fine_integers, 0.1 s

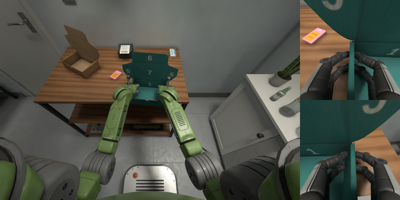R 616 -100 839, 75 -5 -66, -9 -100 -3, 11, tips 19 -10 144, 18 17 143, -18 16 143, -18 -19 144. L 640 120 835, 78 -5 -63, -8 -100 -2, 4, tips 18 13 145, 18 -7 145, -18 -7 146, -18 13 145. Base. Head 0 56. Camera 101 0 1473, 56 0 -83, 0 -100 0
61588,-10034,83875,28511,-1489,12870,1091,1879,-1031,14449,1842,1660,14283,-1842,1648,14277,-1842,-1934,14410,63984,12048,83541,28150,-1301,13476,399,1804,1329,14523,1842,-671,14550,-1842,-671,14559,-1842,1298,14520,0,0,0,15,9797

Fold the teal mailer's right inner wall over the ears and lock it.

61666,-10179,84114,29088,-2064,13129,0,1871,1286,13237,1842,-908,12999,-1842,-786,13086,-1842,175,13522,63918,12257,82503,27932,-1272,14047,0,1816,213,14076,1842,1262,13489,-1842,1319,13486,-1842,-660,13622,5,-6,-1,31,9799
